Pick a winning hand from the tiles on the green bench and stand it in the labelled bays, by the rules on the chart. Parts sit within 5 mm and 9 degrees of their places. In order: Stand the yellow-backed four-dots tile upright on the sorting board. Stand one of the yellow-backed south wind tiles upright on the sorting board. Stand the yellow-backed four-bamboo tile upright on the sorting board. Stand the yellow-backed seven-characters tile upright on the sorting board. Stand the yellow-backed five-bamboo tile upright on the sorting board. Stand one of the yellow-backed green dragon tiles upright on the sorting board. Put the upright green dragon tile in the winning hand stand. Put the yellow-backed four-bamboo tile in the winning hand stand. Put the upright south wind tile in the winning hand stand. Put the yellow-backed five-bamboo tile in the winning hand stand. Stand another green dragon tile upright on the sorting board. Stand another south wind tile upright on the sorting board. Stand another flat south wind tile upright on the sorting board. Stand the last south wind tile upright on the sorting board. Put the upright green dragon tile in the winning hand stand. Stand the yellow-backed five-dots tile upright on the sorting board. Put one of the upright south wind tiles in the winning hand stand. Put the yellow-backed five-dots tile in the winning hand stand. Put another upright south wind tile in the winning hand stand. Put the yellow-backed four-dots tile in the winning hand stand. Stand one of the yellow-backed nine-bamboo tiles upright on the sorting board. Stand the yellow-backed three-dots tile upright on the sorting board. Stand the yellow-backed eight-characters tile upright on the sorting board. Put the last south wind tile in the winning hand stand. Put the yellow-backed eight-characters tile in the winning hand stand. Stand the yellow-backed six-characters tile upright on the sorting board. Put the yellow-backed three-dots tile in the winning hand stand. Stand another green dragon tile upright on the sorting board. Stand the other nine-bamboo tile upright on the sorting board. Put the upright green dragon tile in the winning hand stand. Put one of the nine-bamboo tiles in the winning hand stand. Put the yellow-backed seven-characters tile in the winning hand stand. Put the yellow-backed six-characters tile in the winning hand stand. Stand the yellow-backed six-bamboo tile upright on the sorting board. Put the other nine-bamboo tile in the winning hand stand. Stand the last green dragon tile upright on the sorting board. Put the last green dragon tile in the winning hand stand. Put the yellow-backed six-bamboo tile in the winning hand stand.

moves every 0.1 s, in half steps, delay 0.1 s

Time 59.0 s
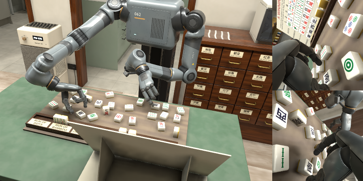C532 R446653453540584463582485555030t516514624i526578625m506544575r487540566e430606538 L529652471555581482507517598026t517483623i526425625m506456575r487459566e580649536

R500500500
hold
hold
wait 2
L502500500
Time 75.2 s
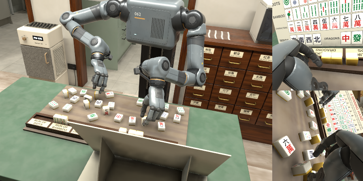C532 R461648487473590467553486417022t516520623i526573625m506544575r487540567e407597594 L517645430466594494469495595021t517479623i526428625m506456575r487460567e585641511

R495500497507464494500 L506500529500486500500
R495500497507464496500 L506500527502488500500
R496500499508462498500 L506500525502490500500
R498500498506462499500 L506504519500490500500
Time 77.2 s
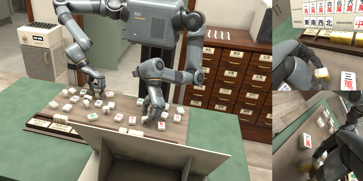C532 R461654487503594465597488478008t516528624i525562625m506544575r487540567e404575581 L520654442468594488451494587008t517471623i525436624m506456574r487460566e586645522

R500500500t502513497i499487496 L500498500m500500497r500500497
R500490502496508501500m500500497r500500497 L500484500m500500497r500500497
R498478502490516500500t503513496i499488496m500500497r500500497 L500468500i499509498m500500497r500500497
R498464498484522501500m500500497r500500497 L498450498500502500500m500500497r500500497
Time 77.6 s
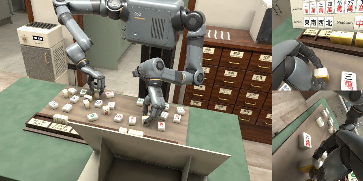C532 R461654487502593464596488476006t516529623i525560625m506544572r487540564e404574582 L520653441468594488451494587006t516470623i525438623m506456570r487460562e586645522

R495458497482526504500m500500497r500500497 L495438497500504500500
R494460493482528504500e502510545 L493446495500504498500t503489498i499510497m500500497r500499497
R492470490484528501500i499487496m500500497r500501497e503542544 L490460494500506498500e490490472
R486482485484530503500 L488472490500508500500
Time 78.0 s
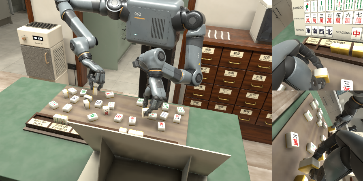C532 R459645486492588454590487459006t516530623i525561625m506544568r487540560e404572590 L519642441468594488453495588006t516469623i525438624m506456567r487460559e582644517

R481492478485532505500 L485486487500508500500i499511496m500499498r500499499
R475500469485534505500t503512497m500500497r500501498 L481498486500510500500
R467502462487536505500 L476500483500512500500
R462500459489538506500 L475500481500514500500m500500499r500499499
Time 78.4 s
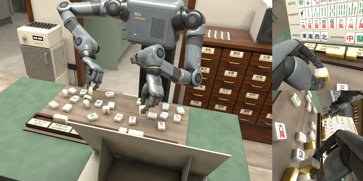C532 R455643481478583448579484441006t516529623i525561625m506544565r487541558e405587596 L515638438468594491459495591006t516469623i525438624m506455564r487458557e580642513

R459500454491540506500e525592484 L473498479498516502500
R456500450493540506500 L470500476498516502500
R454500447495538505500 L468500474500516500500
R452500441497538503500 L466500475500516500500
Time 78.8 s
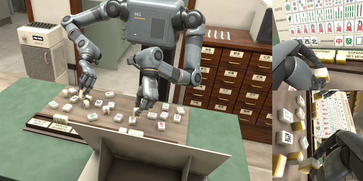C532 R446643471461579452560482422006t516529623i525560625m506544563r487542556e410605592 L509638434466594494469495595006t516469623i525438624m506455564r486457556e578640509

R450500441500538502500 L464498475498516500500
R450500441502538500500 L464498475498516500500
R452498441502540498500 L466500475500516500500
R453498445503538495500 L468500476500516502500
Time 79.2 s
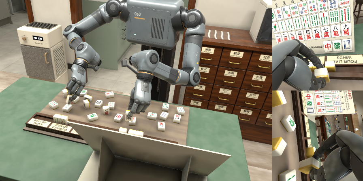C532 R435643458448578465535482408006t516529623i525560625m506544563r487542556e415614579 L501638428466594498482495598006t516469623i525438624m506455563r486457556e575636504

R456500448503536493500 L471498478500514502500
R461498453502536491500 L473498479498512500500
R464498459504536489500 L476498483498512500500
R468500464503536487500 L479500486500510500500
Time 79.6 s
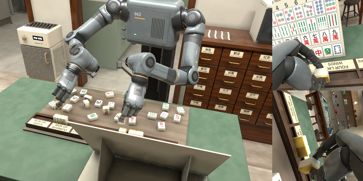C532 R425643447445582482507483402006t516529623i525560625m506544563r487542556e421618564 L494638423466594502493495600006t516469623i525438624m506455563r486457556e571633499

R473504469501536485500 L483502487500508500500e497488486
R478510474501534484500 L485504489498506502500
R481518480500532482500 L490510492500506502500
R484520485498530482500 L491510496500504500500
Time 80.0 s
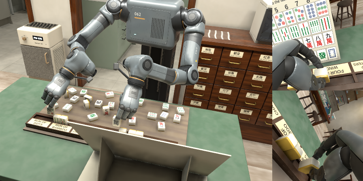C532 R419644441452588498478485403006t516529623i525560625m506544563r487542556e427618553 L490639420466594504499495600006t516469623i525438624m506455563r486457556e570631496

R488514492496530482500 L495508497t503488497
R493506495497524484500 L498504498
L500500500500502500500
hold
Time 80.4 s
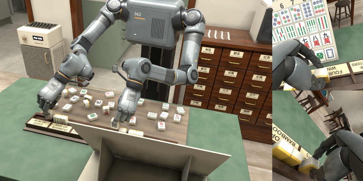C532 R417648439465593505456489411006t516529623i525560625m506544563r487542556e432619547 L489640419466594505501495600006t516469623i525438624m506455563r486457556e569630496

L500498500
hold
hold
R500502500494504499500 L502502502502494502500
R498504502490508500500 L502504502505490503500
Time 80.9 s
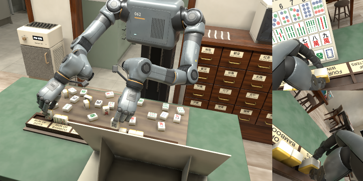C532 R417648439465594505456489411006t516529623i525560625m506544563r487542556e432619547 L489640419466594505502495600006t516469623i525438624m506455563r486457556e569630496

R498508502 L502512502
R500512500e497500503 L500524502
R502512500 L500536500
R502508500 L502542500
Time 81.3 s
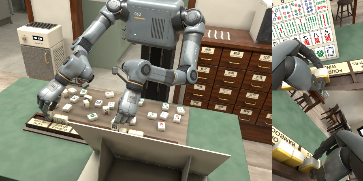C532 R416649439465594502452485413006t516529623i525560625m506544563r487542556e432620548 L489643420465593506498493600006t516469623i525438624m506455563r486457556e569631497

R504508499 L502534500
R504506499 L504522499
R502504500 L504510501
hold
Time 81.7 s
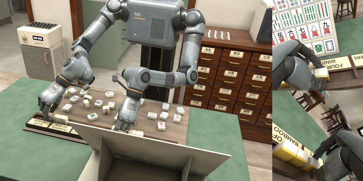C532 R417651439465594502453485413006t516529623i525560625m506544563r487542556e433620548 L490651419465593506498493600006t516469623i525438624m506455563r486457556e570633499

L500502500
hold
Rt503509498i499490497m500501500r500501500 Lt503491498i499508498
R500502500t501503499i500497499m500501500r500501500 Lt501497499i500503499
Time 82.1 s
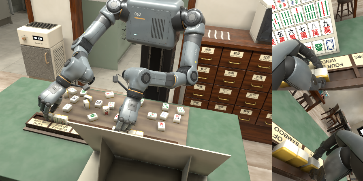C532 R417651439465594502453485413006t516529623i525560625m506544563r487542556e433620548 L490651419465593506498493600006t516469623i525438624m506455563r486457556e570633499

Rt500499500i500501500m500499500r500499500 L500502500t500501500i500499500
Rt500499500i500501500m500499500r500499500 Lt500502500i500499500
Rt500498500i500502500 L500500500t500502500i500499500
R498500500t500498500i500502500 Lt500502500i500498500
R498496500498502498500t501494500i501507500m500500502r500500502 L500496500t500506500i501494500m500500502r500501502
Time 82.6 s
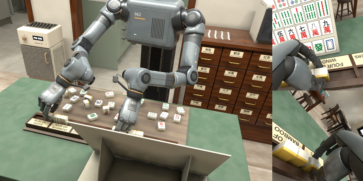C532 R417652439465594502453485413009t515527623i525562625m506544563r487542556e433620548 L490651419465593506498493600009t516471623i525436625m506455563r486457556e570633500

R500486500497504495500t501492500i501509499m500500506r500499505 L500482500500504500500t500507500i501492500m500500506r500501505
R501476504498510490500t501495501i501508500m500500508r500499507 L497468503500508500500t500506500i500495500r500502506
R499472515497518484500m500499507r500498506 L485462516500516500500m500500506r500502506
R498474529493522479500i500501500m500500505r500499505 L470464533500526500500i500499500m500500505r500501505
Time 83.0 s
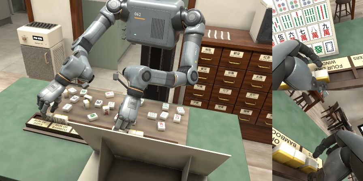C532 R417649439469595502448485416020t516520623i526571625m506544569r487541561e433620547 L489648420465593507501493600019t516478623i526429625m506456568r487459561e570632498

R498484549491526477500m500500503r500500503 L453476557498532498500t501501500m500501505r500500504
R500494566491526477500m500501502 L438490575498536498500e493502504
R502500584491526477500r500500501 L431498580500538500500e492498502
R505502597489526478500r500500501 L431498580500538500500e494492493
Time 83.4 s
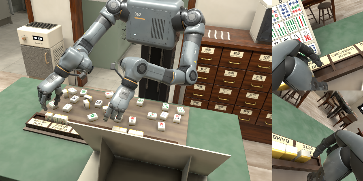C532 R418645449486599500432490427021t516520624i526572625m506543574r487540566e433624554 L480643431468594513523494597020t517479623i526428625m506456574r487460566e569632498

R506502605488528480500 L433500580500536500500e495490489
R506502605488528480500 L437500579500536502500e486492493
R505504599488526480500 L437502577500536502500e485486489
R505508589486526481500 L438510573500534500500e486482483
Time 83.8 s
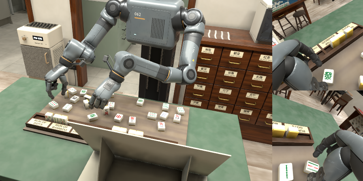C532 R419646471502600491417496444021t516520624i526572625m506544574r487540567e434634573 L465643449473594521550494587021t517479623i526428625m506457575r487460566e567630497

R506512572484526481500 L448520561500528500500e484488491
R504516556484526483500 L459526548500522502500e489492494
R503514540487524486500 L472520533500516502500e498490490
R503510524490518490500 L485512518500510500500e501488487
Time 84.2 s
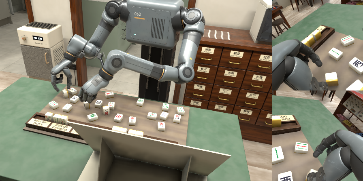C532 R420648487513596477408503461021t516520624i526572625m506544574r487540567e441640589 L453646464479594526568495574021t517479623i526428625m506457575r487460566e564627494

R502504510492510493500 L495506507
L500502500
hold
L500500500
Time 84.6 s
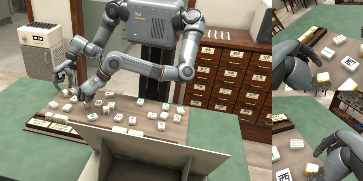C532 R421649490515594470405506469021t516520624i526572625m506544574r487540567e445642593 L451648466480594527571495570021t517479623i526428625m506457575r487460566e564626493

R500504500t501504499i500498500 L500502500t500498500i500501500
R500516502500502502500t500510499i499492500 L500514500500500502500t500492500i500507500
R499528504500504502500t500506500i499493500 L500528500t500489500i499510500
R498528502500504502500t500505499i500496499r500500499 L500528502t500493500
R498522502t500499500i500499500r500501500 L500520502i500503499
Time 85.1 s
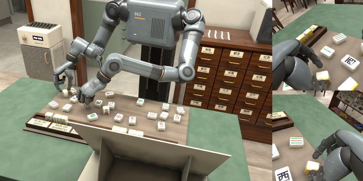C532 R421652490514594470404505471011t517527623i525566625m506544574r487540567e446642595 L451651466479594528571495570011t517473623i525433625m506457575r487460566e564627494

R500512500t500503500i500496500r500500501 L500512500t501494498i500506498m500500497r500500498
Ri500497501r500500501 Lt501489497i499510497r500500497
Rt500504500i500496500 Lm500500497
R500498500t501502499r500500499 L500498500500498500500t501489497i499510497m500500497r500500497
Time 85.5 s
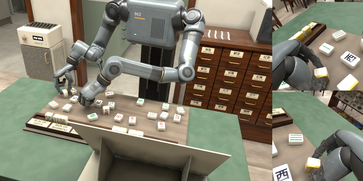C532 R421655490513594470404505472008t517529624i525563625m506544574r487540567e447642596 L451654466479594527571495570006t517469623i525437624m506457572r487460565e564628494

R500484500500494500500t501506498i500493497m500500498r500500498e488494501 L502484500500494500500i499510497m500500497r500500497
R499466496500486500500t501511497i499488496m500500497r500500497e478490494 L503466497500488500500t502489497m500500497
R493456475500478500500t501512497i499488496m500500497r500500497e468486476 L513456483500478500500m500500497r500500497
R485458450500470500500t502513497m500500497r500500497 L527458463500470500500
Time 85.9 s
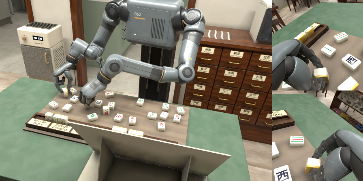C532 R421652490515594471406505467007t516529623i525561624m506544573r487540565e445641595 L452650466478594526567495574005t516469623i525437624m506456569r487460561e564628494

R478474425500466500500m500500497r500500497 L543476435500468500500m500500497r500499497
R472490408500466500500m500500497r500500497 L554494419500468500500
R472498400500466498500i499488496m500500497r500500497 L559500412500466500500
R472498400498466498500 L560502411500466500500t503489497m500499498r500499499
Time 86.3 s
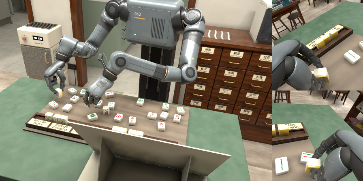C532 R416646475522595476417505445006t516530623i525562625m506544569r487540562e436637582 L460645453472594520548495588005t516469623i525437624m506456565r487459558e568627493

R472500400498466500500m500500497r500501497 L559502412500468498500
R474502401498466500500 L557504414498468498500e518490488
R475506415498466500500m500500497r500501498 L551508423498466500500e514492491
R481510432498466500500 L543510435500468500500
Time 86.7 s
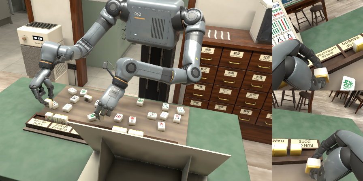C532 R411646453528594483434506425006t515530623i525561625m506544566r487541558e431628564 L473645433468594513524495597006t516469623i525437624m506455564r487458557e572626492

R486510454498472500500m500501498r500501499 L531508454500472500500
R492506471498478500500 L517504474498478500500
R497502486498488500500 L508502490
R499500496
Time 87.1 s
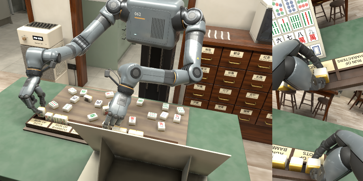C532 R407648442532594489452506412006t515530623i525561625m506545563r487542557e429620553 L480647422465594506503495600006t516469623i525437624m506455564r487458557e572626491

L502498500500498498500
L502498500
R502500500 L500500502500500500500
hold
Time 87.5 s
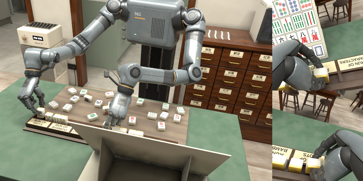C532 R407648441532594489453505412006t515530623i525561625m506545563r486542557e429620553 L480647421466594505501496600006t516469623i525437624m506455564r487458557e572626491

hold
Rt504512497
R502502502500504500500 L504500499500498500500
R508506500500512498500 L510502498498492500500
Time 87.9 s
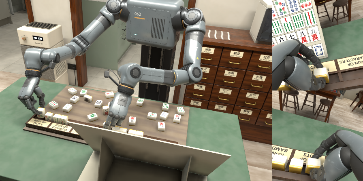C532 R407648441532594489453505412006t516530623i525561625m506545563r486542557e429620553 L481647422466594505501496600006t516469623i525437624m506455564r487458557e572626491

R510510500500514498500 L512504497498490500500
R506514501 L506510501
R502516500 L502514502
R502516500 L502516500
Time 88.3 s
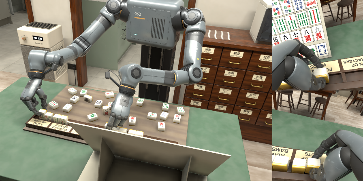C532 R409650441531594486447506415006t516530623i525561625m506545563r486542557e430622554 L482648421465594502496496600006t516469623i525437624m506455564r487458557e573627492

R502510500 L502512500
R502504500 L502506500
hold
R500502500502500500500
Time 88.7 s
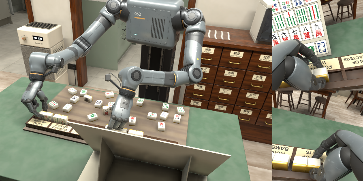C532 R409653441531594486447505415006t516530623i525561625m506545563r486542557e431623554 L483651421465594502496496600006t516469623i525437624m506455564r487458557e573628493

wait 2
R502504500t501506499i499494498 Lt502494499i500506499
Rt500499500i500499500 L500504500t499500500i500501500
Ri500501500 L500502500t500501500i500499500
R500502500t500498500i500502500 Lt500502500i500498500
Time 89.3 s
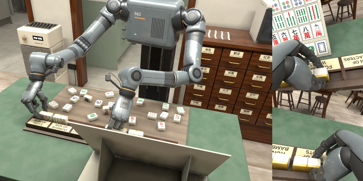C532 R409653441532594487447506415007t516530623i525562625m506545563r486542557e431622553 L483651421465594502496497600007t517469623i525437625m506455564r487458557e573628493

Rt500498500i500502500 L500500500t500502500i500498500
R500496500t500497500i500503500 L500496500t500503500i500497500
R500482500498494498500t501492500i501508500m500499504r500499504 L500486500500500498500t500509500i501492500m500501504r500501503
R500466500497486497500t500487500i501513500m500498507r500499505 L500476502498500492500t501510500i501491500m500501507r500502506
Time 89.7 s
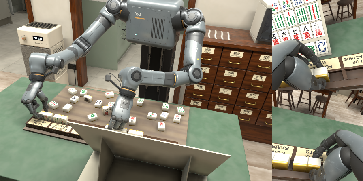C532 R409653441532594487447506415011t516527623i525565625m506545563r486542557e431622554 L483651421465594502496496600011t516472623i525434625m506455564r487458557e573628493

R502460510499476494500t500487500i501514500m500499508r500499505 L506472509497502484500t501509500m500501508r500502506
R504464526499468494500t500491500m500500506r500499505 L514474515495502477500m500500506r500501506
R508478539498466492500m500501505r500499505 L524482524493502469500m500500504r500500504
R513494552500464492500m500500503 L536492533492502465500i500499500m500499503
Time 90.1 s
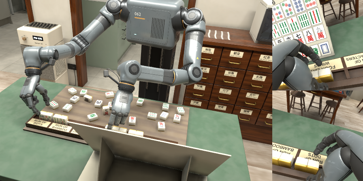C532 R410645443537593492462506408031t516513623i526579625m506543571r487541563e428619554 L485646423476597500497499600025t517482623i526425625m506457572r487460564e572625491

R519500568500464492500m500500502 L546496541494502464500e519496494
R521500579500464492500 L557498547494502464500r500500501e528500496
R526502591502464491500 L567500553492502465500e535506503
R529500596502462491500 L572502558492500465500e540506506
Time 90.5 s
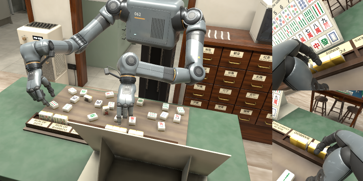C532 R414645458543590502489507401034t516512623i527581625m506544575r487540566e424621563 L495645431502600495499505600026t517483623i526425625m506456575r487460566e576625490

R532500599504462491500 L572500560494500464500
R529504596504464491500 L570502558494502464500
R523508577504468491500 L555506545495502468500e518516519
R517512558505472493500 L540510534496502470500e483560565
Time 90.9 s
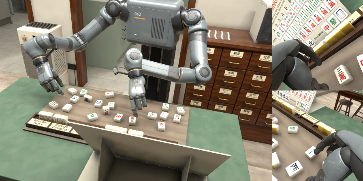C532 R421645479546588515516508402034t516512623i527581625m506544575r487540566e423624576 L512644444528595488502512599026t517483623i526424625m506456575r487460567e585626491

R515520548505472493500 L533516532496502472500e474568579
R514536544507468492500 L533530530494500473500e494542557
R512542536507468492500 L528534525493500475500e506524536
R509534525505472495500 L520528516496500482500e504516526
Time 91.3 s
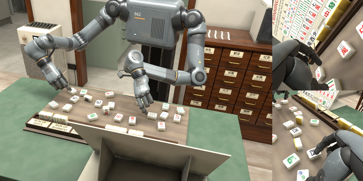C532 R424649492545585528538510408034t516512623i527581625m506544575r487540566e423625580 L521648451547587484506515599026t517483623i526424625m506456575r487460567e583637504

R507520513503478497500 L512518508497500488500e502510518
R503508505502488498500
L500502502
hold
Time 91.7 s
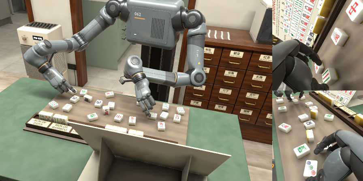C532 R426654495543583537553510416034t516512623i527581625m506544575r487540566e423625578 L524652453555582482508517598026t517483623i526424625m506456575r487460567e584639508

hold
R500514500t500504500i499496500 L500512500t500497500i500503500e499508513
R500526500t500510500i499491500 L498526500502502502500t500491500i499509500e500510518
R500526500502502500500t500502500i500498500 L500526502t500489500i499511500
